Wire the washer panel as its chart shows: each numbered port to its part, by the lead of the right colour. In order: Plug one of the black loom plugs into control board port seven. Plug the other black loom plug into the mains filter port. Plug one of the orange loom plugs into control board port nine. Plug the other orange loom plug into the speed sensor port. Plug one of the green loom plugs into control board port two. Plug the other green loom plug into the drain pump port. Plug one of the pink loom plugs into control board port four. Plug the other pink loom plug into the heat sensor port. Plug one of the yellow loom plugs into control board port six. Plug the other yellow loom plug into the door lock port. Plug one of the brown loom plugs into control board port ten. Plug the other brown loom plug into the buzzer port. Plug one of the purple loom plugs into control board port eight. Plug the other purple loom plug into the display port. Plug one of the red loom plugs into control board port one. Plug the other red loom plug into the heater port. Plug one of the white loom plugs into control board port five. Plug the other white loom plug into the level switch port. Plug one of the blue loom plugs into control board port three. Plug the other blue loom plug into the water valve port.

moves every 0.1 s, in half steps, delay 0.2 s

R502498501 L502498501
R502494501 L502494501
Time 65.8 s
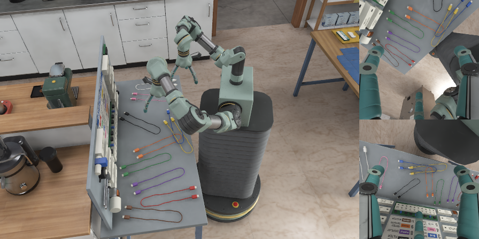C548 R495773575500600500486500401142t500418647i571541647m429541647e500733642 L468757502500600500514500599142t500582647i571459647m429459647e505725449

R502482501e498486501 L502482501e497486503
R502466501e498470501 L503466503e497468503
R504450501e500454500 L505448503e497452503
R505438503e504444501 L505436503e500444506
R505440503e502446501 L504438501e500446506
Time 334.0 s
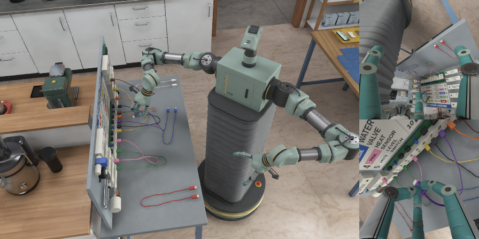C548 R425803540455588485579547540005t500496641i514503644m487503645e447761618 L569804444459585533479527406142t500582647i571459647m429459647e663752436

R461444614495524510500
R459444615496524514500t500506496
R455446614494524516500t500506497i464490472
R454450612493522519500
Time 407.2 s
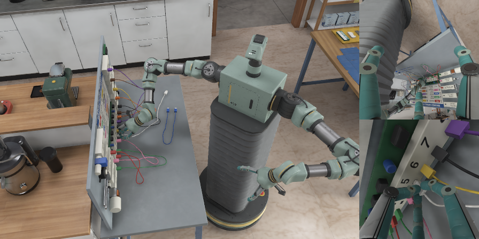C548 R396852535424564489563577509006t500495642i514504645m487504644e450772597 L572804425459585533479527406142t500582647i571459647m429459647e665751417

hold
hold
R487498500
R483498499
R479496500
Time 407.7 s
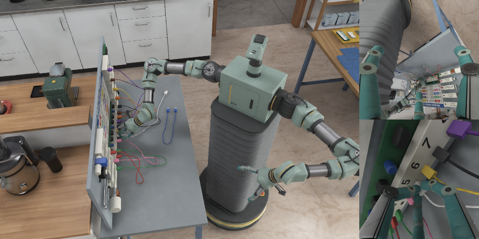C548 R395852535424564489563577509006t500495642i514504644m487504644e450772596 L572804425459585533479527406142t500582647i571459647m429459647e665751416

R477496499499500502500
Rt500500501
R484498501
R494498502t500515488i469485477m530485477
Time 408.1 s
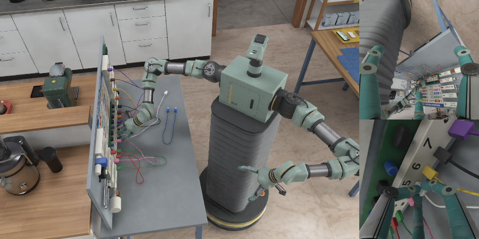C548 R394852535424564489563577509007t500495642i514505644m487505644e450772596 L572804425459585533479527406142t500582647i571459647m429459647e665751416

R503498503
R505498503t500514489
Rt500512491i468486476m531486476
Rt500511492
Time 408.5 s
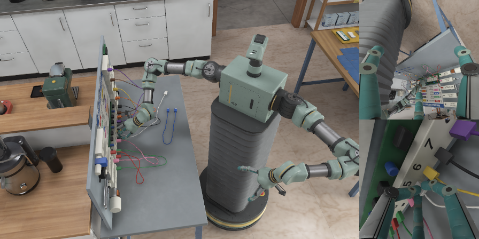C548 R394852535423563489563577509005t500497640i514504644m487504644e450772596 L572804425459585533479527406142t500582647i571459647m429459647e665751416

Rm531487476
Ri468487476
Rt500496499i485494491m515494490
Rt500488500i507504500m493504499
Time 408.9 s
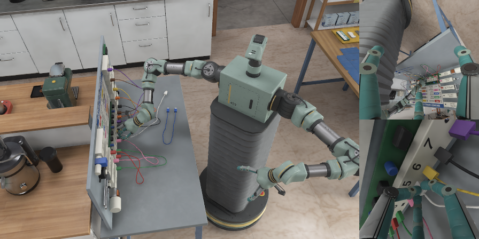C548 R394852535423563489563578509005t500497640i514504644m487504644e450772596 L571804425459585533479527406142t500582647i571459647m429459647e665751417

Rt500490499i507505499
R501494502t500490500m494506499
Rt500501501i508506500m492507500
Rt500504501i507503502m491506502
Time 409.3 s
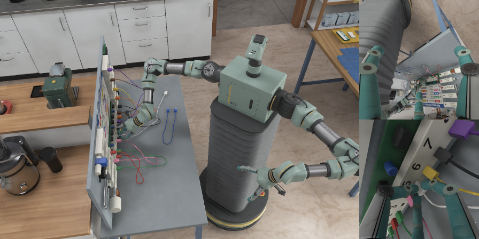C548 R394852535423563489563578509016t500487640i516506643m484506642e450772596 L572804425459585533479527406142t500582647i571459647m429459647e665751417

Rt500506501i506501504m491504504
Rt500504500i500495503m496499504
Ri496491501m501494502
Ri496490501m504491501
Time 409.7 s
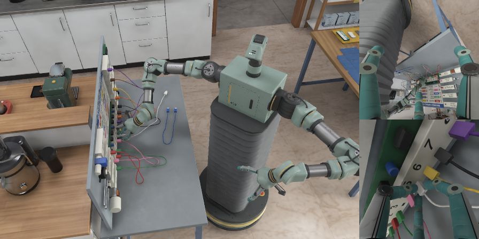C548 R395852535423563489563577509020t500490641i519509644m479510643e450772597 L572804425459585533479527406142t500582647i571459647m429459647e665751417

Ri495490499m505490500
Ri497495499m507491499
Ri500500498m505496498
Ri504507499m504501497
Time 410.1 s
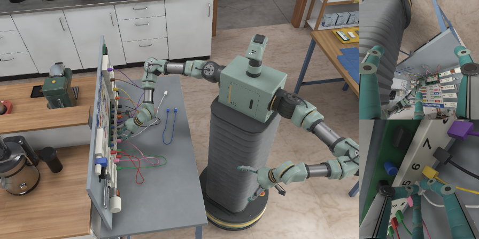C548 R395852535424563489563577509011t500491641i514500645m483502645e450772597 L572804425459585533479527406142t500582647i571459647m429459647e665751416

R501496502i504511499m498509498
R511496503i502514499m497512499
R523494508i503514499m497511498
R525486507500502500500i501503500m497505500
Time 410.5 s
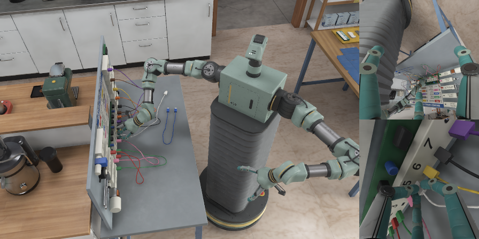C548 R394852535423563489563578509013t500491640i517506644m484505644e450772597 L572804425459585533479527406142t500582647i571459647m429459647e665751417

R516484506t500498502i500496502m500498501
R507488502t500495504i497493502m502495502
Rt500494505i497495502m504495502
Rt500494503m503498502
